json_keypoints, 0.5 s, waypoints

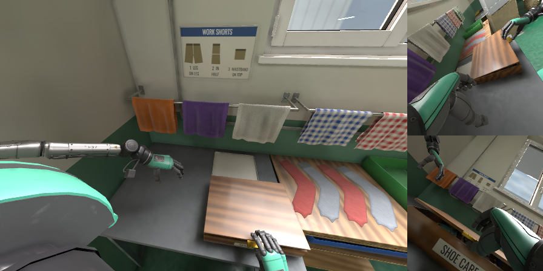R 327 -55 99, 68 49 -54, 45 30 84, 32, tips 15 23 125, 21 70 125, 4 71 125, -12 71 122, -27 73 109. L 355 339 214, 5 -8 -100, -62 78 -9, 80, tips 15 0 125, 21 -94 126, 4 -94 125, -13 -95 122, -27 -93 108. Base. Head 26 35. Camera 80 38 720, 73 36 -58, 44 -90 0
{"right": {"points": [245.3, -114.4, 163.8, 315.7, -63.3, 77.1, 339.1, -47.7, 121.0], "thumb": [14.9, 23.3, 124.7], "index": [21.1, 70.3, 124.9], "middle": [3.7, 70.6, 125.3], "ring": [-12.2, 71.2, 121.9], "little": [-27.4, 73.1, 109.5]}, "left": {"points": [349.3, 348.2, 333.4, 324.1, 377.7, 209.4, 385.6, 300.0, 218.4], "thumb": [15.3, 0.5, 124.6], "index": [21.4, -94.0, 125.8], "middle": [3.7, -94.1, 125.2], "ring": [-12.5, -94.6, 121.7], "little": [-27.0, -93.3, 107.6]}, "base": [0.0, 0.0, 0.000], "head": [0.451, 0.619]}

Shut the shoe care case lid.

{"right": {"points": [243.8, -114.8, 155.4, 314.5, -63.5, 69.3, 337.2, -48.4, 111.8], "thumb": [14.9, 25.4, 124.6], "index": [21.1, 69.7, 125.7], "middle": [3.7, 70.4, 125.3], "ring": [-12.7, 70.3, 121.3], "little": [-27.3, 72.9, 109.0]}, "left": {"points": [348.7, 348.0, 333.3, 324.7, 378.2, 209.2, 385.3, 299.7, 218.4], "thumb": [15.5, 0.6, 124.6], "index": [21.3, -93.7, 125.7], "middle": [3.8, -93.9, 125.2], "ring": [-12.5, -94.3, 121.6], "little": [-27.8, -95.5, 107.1]}, "base": [0.2, -0.5, 0.000], "head": [0.439, 0.616]}
